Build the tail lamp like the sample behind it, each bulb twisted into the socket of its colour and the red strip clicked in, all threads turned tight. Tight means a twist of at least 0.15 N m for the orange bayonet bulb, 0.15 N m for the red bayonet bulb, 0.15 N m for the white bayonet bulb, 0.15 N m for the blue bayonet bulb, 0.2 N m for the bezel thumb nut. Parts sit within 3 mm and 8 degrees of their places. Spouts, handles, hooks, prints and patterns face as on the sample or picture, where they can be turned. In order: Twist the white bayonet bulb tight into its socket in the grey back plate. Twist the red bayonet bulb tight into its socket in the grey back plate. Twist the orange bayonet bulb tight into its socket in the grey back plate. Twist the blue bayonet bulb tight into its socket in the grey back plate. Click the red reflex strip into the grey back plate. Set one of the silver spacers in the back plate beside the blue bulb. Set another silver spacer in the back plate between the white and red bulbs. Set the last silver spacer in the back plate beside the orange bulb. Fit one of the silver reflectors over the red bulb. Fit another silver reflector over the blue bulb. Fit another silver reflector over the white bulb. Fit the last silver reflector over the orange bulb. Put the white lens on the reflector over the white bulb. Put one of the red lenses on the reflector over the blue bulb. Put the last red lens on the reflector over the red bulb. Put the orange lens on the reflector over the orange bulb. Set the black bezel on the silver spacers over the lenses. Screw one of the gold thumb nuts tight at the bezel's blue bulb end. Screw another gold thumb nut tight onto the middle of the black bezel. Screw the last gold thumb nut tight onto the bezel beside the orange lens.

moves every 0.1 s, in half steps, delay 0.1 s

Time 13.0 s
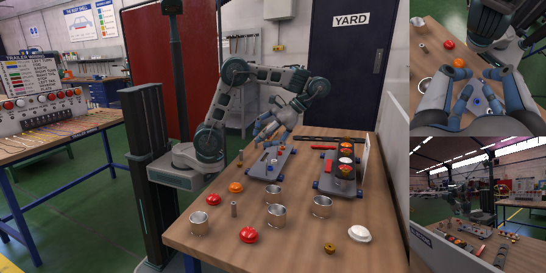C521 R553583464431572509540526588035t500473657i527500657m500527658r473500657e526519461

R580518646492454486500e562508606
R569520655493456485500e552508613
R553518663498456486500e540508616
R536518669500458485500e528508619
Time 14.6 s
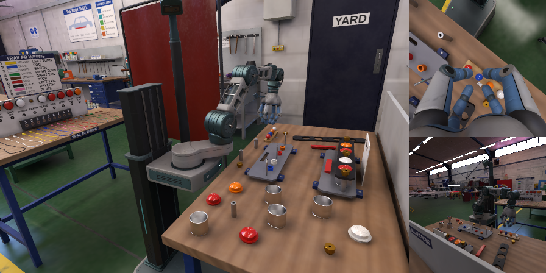C521 R587603579484597484563523574036t500473657i527500657m500527658r473500657e547532537

R536510554509548481500e507514519
R532508547510544482500e506514517
R529506539509538485500e502512514
R522504534508532488500e501510513
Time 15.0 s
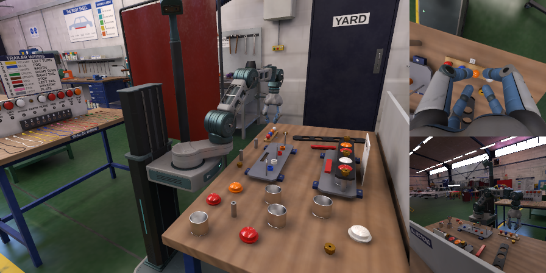C521 R595606590493600493587509549036t500473657i527500657m500527658r473500657e549536542

R518504529507528490500
R517504523507524492500
R513502518506516495500
R506500513503510497500
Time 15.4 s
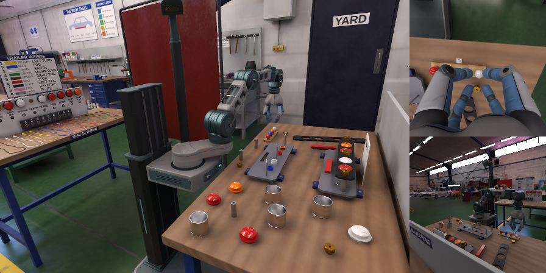C521 R599607596499600499595502532036t500473657i527500657m500527658r473500657e549538545

R503500505501506497500
hold
hold
hold
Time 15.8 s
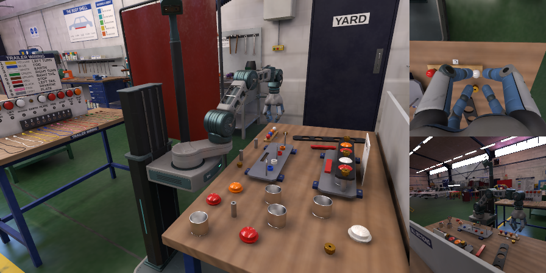C521 R599607597500600500596500528036t500473657i527500657m500527658r473500657e549538546

R500500500
R501504497
R506518493
R507534490
R507544490
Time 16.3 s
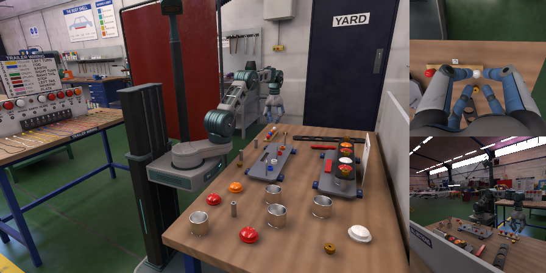C521 R600609596500600500596500528036t500473657i527500657m500527658r473500657e549539545

R504546494
R502540495502498499500
R501532497
R499520498
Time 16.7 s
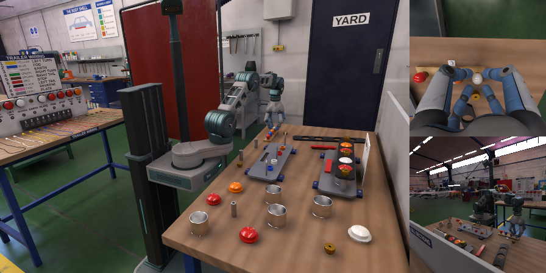C521 R601618595500600500596500529036t500473657i527500657m500527658r473500657e551540544

R498510501t500508500i492500500m500491500r508500500
R500504500t500503499i496500498m500495498r504500498
Rt500502500i499500500m500498500r501500500
Rt500505500i495500500m500495500r505500500
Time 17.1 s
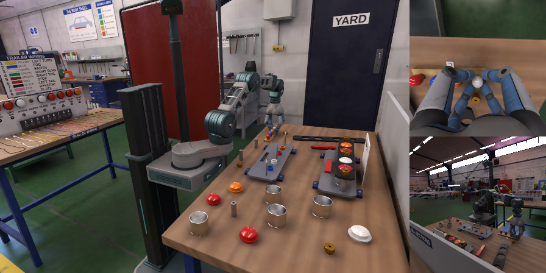C521 R601621595500600500596500529026t500477657i523500657m500522657r477500657e551541544

R500500500t500504501i497500501m500497501r503500501
Rt500505500i496500500m500496500r504500500
Rt500500499i495500500m500500499r505500500
Rt500505498i494500498m500493497r506500498
Rt500512494i484500491m500482491r517500491
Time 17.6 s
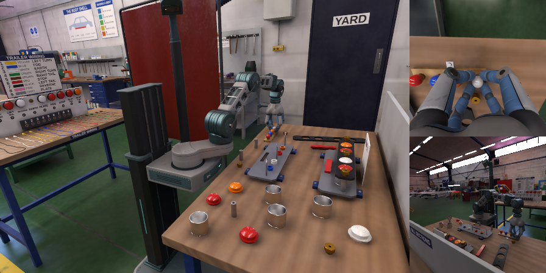C521 R601621595500600500596500529021t500480658i520500658m500520658r480500658e551541544

R500496500t500519490i474500484m500472484r526500484
R500480500t500520489i472500482m500471482r529500482
R499458498
R498432490
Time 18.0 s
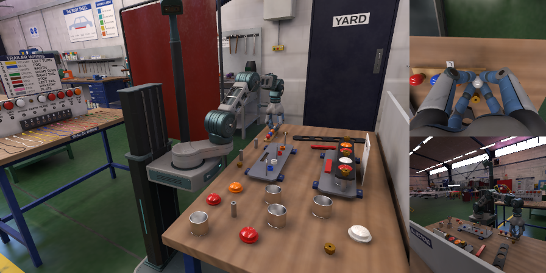C521 R601619595500600500596500529017t500482657i518500657m500518657r482500657e551540544

R493420475i473500483
R484432441500496500500
R475452412498490501500
R472470396499488503500
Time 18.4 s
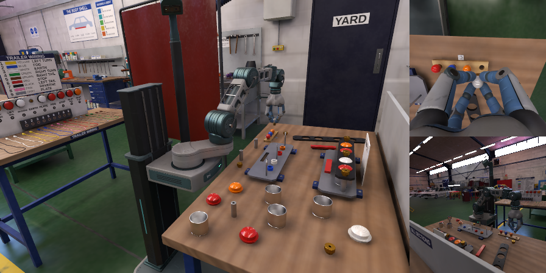C521 R599605589501600501595499530017t500482657i518500657m500518657r482500657e548533538

R471482394501488502500
R471488390500488500500
R471488390498488501500
R470488391499488503500
